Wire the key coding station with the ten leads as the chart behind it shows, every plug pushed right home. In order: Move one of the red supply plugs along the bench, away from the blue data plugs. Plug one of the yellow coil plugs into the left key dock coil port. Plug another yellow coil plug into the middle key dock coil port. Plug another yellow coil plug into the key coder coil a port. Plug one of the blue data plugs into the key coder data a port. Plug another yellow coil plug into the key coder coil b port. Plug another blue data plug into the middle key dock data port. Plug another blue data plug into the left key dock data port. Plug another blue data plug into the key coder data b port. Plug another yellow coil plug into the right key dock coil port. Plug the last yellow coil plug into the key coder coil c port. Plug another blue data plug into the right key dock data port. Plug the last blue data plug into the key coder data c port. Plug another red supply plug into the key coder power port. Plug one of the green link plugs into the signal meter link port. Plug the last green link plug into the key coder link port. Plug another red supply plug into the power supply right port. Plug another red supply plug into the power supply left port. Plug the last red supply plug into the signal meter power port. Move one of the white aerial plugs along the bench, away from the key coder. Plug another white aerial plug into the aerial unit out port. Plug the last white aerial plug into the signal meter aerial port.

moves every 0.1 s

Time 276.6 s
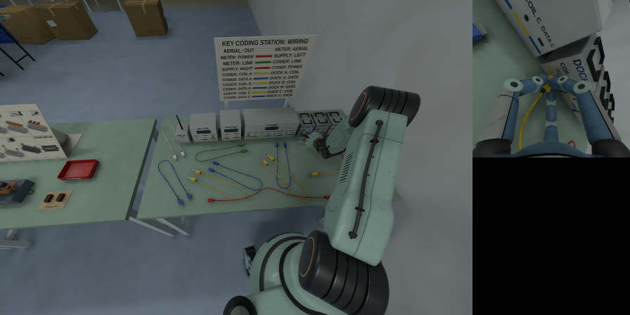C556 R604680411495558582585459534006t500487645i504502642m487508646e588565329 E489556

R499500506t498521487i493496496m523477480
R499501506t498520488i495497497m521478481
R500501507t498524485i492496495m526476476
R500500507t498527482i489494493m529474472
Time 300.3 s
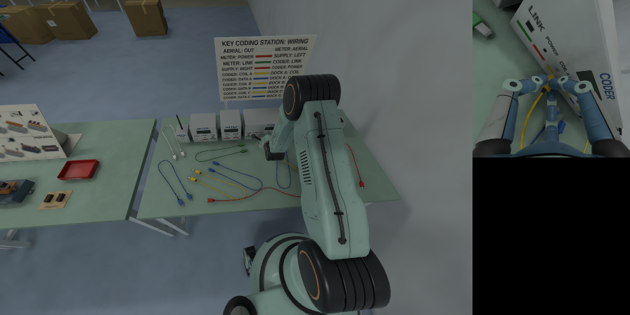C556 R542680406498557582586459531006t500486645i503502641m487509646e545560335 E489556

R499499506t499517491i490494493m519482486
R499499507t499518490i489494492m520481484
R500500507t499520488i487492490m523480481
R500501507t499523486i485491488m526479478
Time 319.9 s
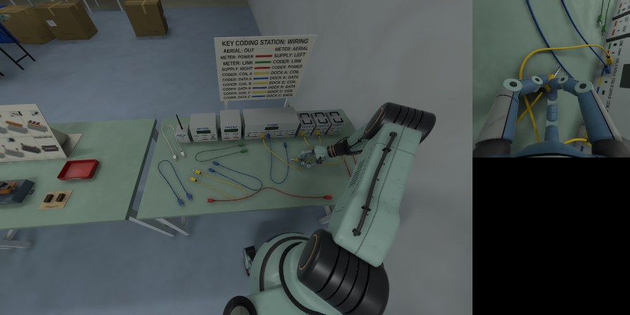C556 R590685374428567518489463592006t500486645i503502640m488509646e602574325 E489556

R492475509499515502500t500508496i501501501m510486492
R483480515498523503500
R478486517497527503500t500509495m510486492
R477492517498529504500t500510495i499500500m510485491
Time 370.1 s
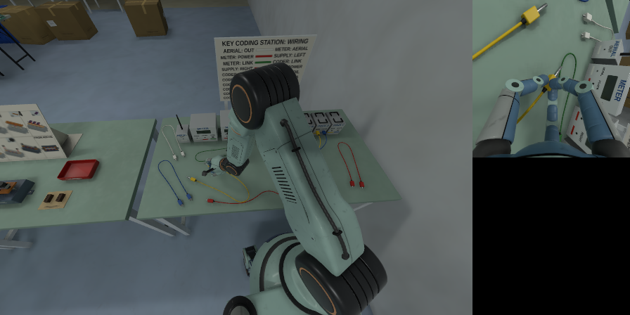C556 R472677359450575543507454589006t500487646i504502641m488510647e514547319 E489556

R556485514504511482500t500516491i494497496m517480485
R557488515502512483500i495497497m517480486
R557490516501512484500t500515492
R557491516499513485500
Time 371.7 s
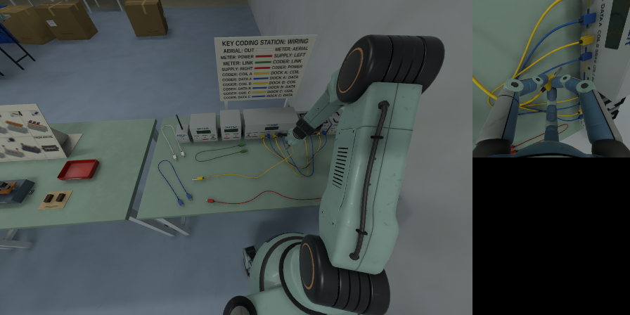C556 R575669387500594534562473574009t500486647i507504643m487509647e562536319 E489556

R560502514501511507500i499499499
R560502514503510508500
R561503514506510509500
R559503514509509509500t499511495i498499499m511488493
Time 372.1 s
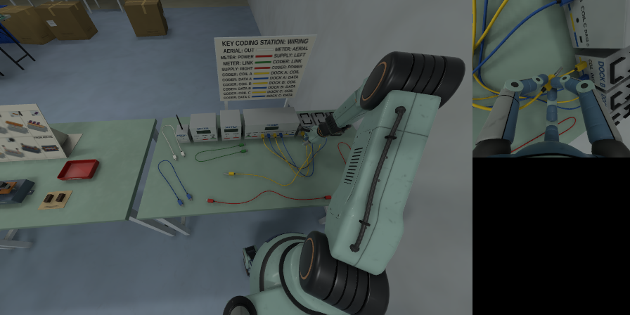C556 R601670393493591540576478562009t500486647i506504642m487509647e578543321 E489556

R559504513511508508500t499513493i496498497m512487491
R560505513513507507500t499514492i495497496m514485490
R559506513515507505500t499515492i494496496m515483489
R559507514517506503500t499516491m516482487
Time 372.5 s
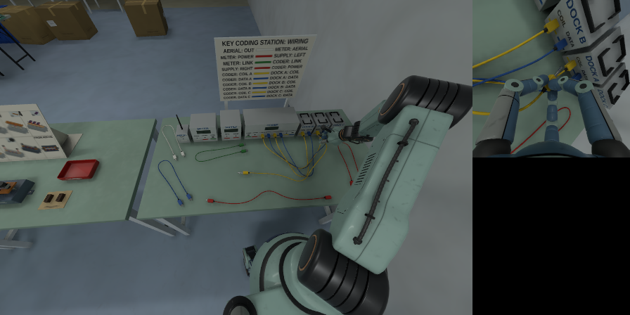C556 R627672399490581558584475548005t500487646i503502640m487510647e595554320 E489556

R558510515519506501500t499516491i495497497m517481486
R556513516521506498500t499516491
R547515516518505497500i496498498
R531515515511502497500
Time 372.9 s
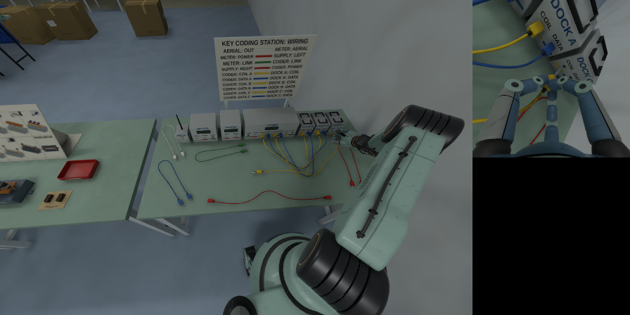C556 R650677406496563577586463534005t500487646i502501640m487509647e609571318 E489556

R515512511506501497500
hold
Rt499513493i499500500m514483489
Rt499511494i503502502m511484491
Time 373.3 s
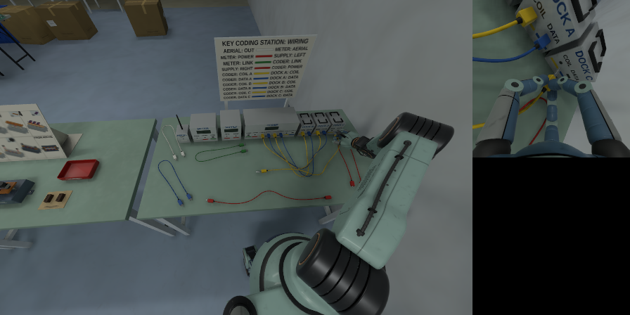C556 R653679408498560580586460533005t500487646i502502640m487509647e612577319 E489556

Rt499512494
Rm512484491
Rt499511495i501500500m511487493
Rt500509496i502501501m509489494
R498501503497499500500
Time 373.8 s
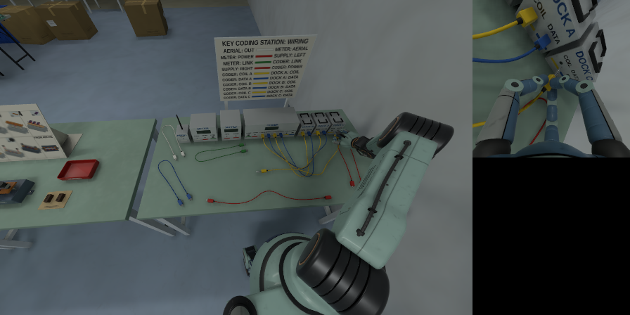C556 R652679409498560580586460533008t500486646i505503642m487510647e611577319 E489556

R497502507493499500500
R498502507494500500500
R499501505
R500501503
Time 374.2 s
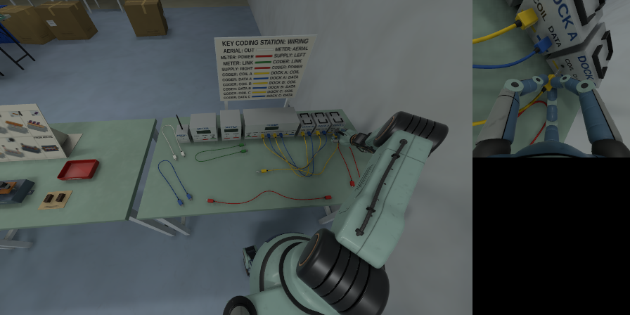C556 R652680411497566575586462536009t500486646i506504642m487510647e610577320 E489556

R500501502
R500500503
R500500504
R500500503
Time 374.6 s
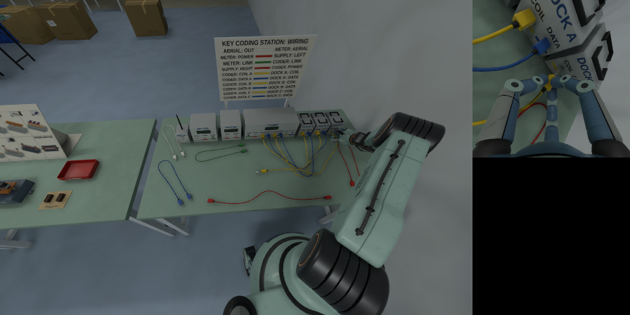C556 R651680412497566575586462536009t500486646i506504642m487510647e610578321 E489556

hold
hold
Rt500510495i499499499
R500500502t499513493i494497496m514485490
R500500505t499514493i494496496
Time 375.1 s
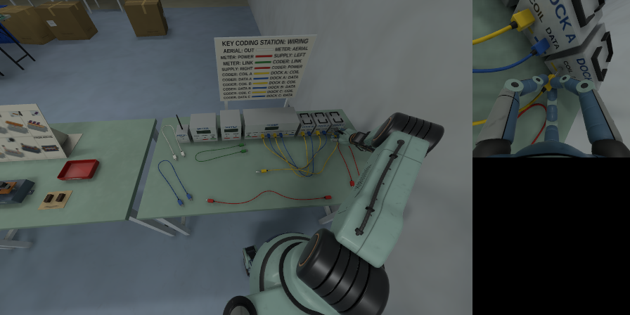C556 R651680413497566575586462536007t500487646i505503641m487510647e610579321 E489556

R500500506
R500500505t499514492i498499499m515483489
R499500505t499517491i494497497m518481486
R499500507t499520488i491495494m521479482
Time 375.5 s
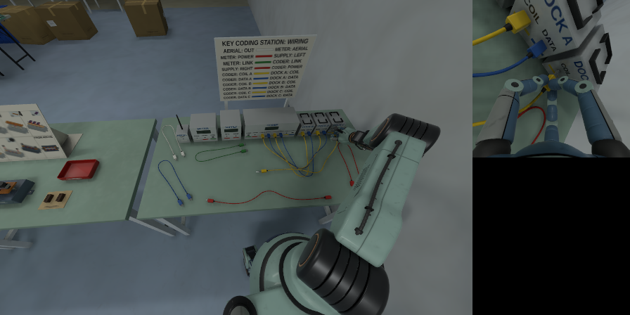C556 R651680415497566575586463536005t500487646i503502640m487509647e609580322 E489556

R499500508t499522487i489494492m524478480
R500501507t499524484i486492489m527477476
R500501507t499526482i484491486m530476473
R499501508t499526482i484491487
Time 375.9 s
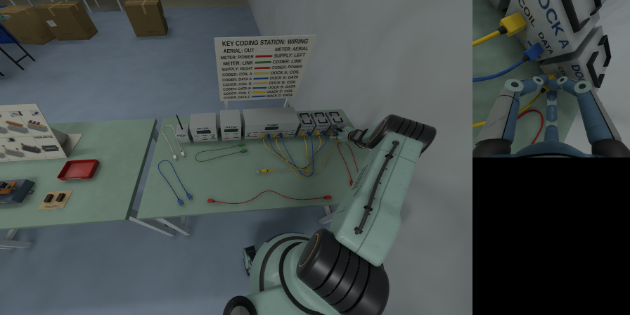C556 R651680417497566575586463536004t500487646i502501639m487509646e609581323 E489556

R499501509t499526483
R499501510t499526483i485492488
R499501511
R499501510
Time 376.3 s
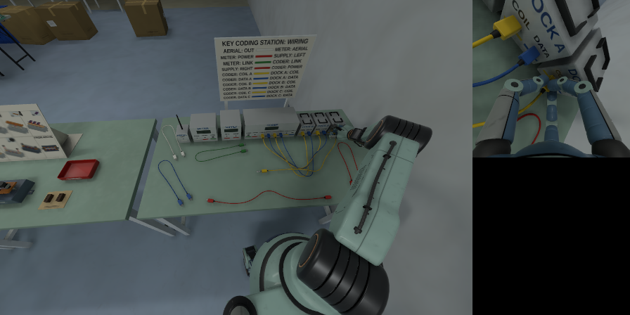C556 R651680420497566575586463536004t500487645i501501639m487509646e608583323 E489556

hold
R500501506t499526484i486492490m530475473
hold
hold
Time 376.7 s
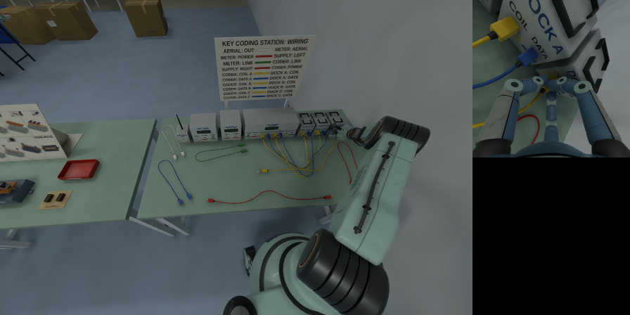C556 R651680420497566575586463536004t500487646i501500638m487508646e608583324 E489556

R499502502
R499502498
R500502498t499527482
hold
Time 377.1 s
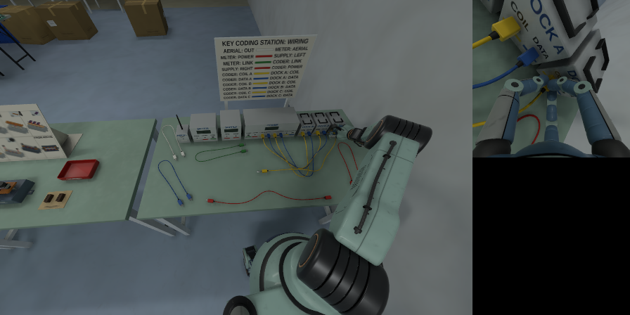C556 R651680419497566575586462536004t500487646i501501639m487509646e608583323 E489556

R500501499
hold
Rt499521488i490494492m524480481
Rt500507496i496498497m509492495
R500501498t500499500i501500500m499500500
R500500496t500497500i503501500m497501500
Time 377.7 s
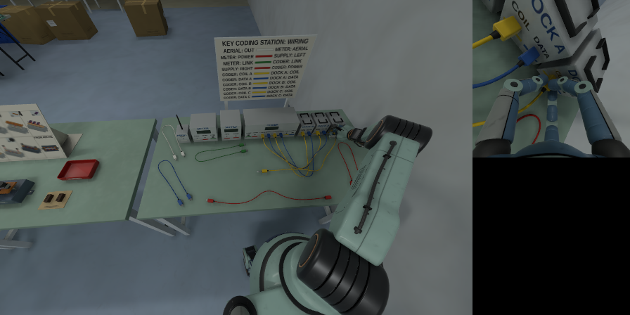C556 R651680419497566575586462536007t500486646i502502640m486511647e609583323 E489556

R500498494t500495500i504502501m496501500
R498490491t500492500i512507504m493501499
R493482486500498500500i513508505m494501499
R480479478499492500500i511507505m497500500
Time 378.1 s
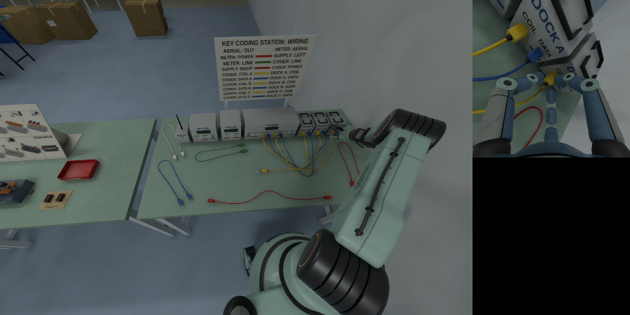C556 R649675414496566575585462538025t500478646i514508643m480512646e608576321 E489556

R467478472499486500500i507504503
R458482471500482500500i504502502
R455489472500480500500i503501501
R452493473499478501500i502501501
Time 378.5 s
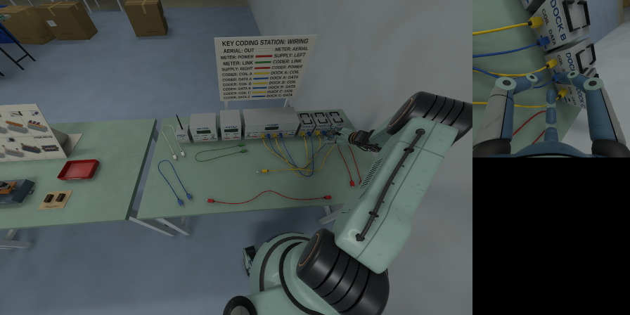C556 R630668401477566572571461558029t500477646i519511646m480511647e605561317 E489556

R452495473499478501500
R451497473499477501500
R451498475499476501500
R450498475499475500500
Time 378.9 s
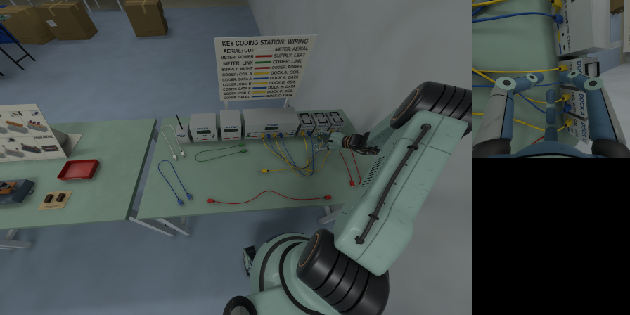C556 R608667390455566560548462579030t500477646i520511646m480511647e602555316 E489556

R451499475499474500500
R451500474499473501500
R451502475499474501500
R451503475499475500500
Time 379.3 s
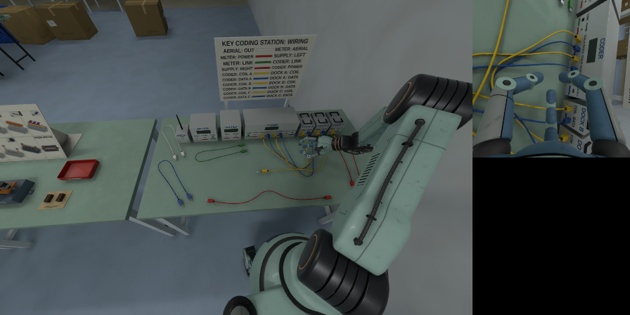C556 R586667378436567538516462591030t500477646i520511646m480511647e596552318 E489556

R450504475500475500500
R450505475500476501500
R450506475499477501500
R452508475499479500500
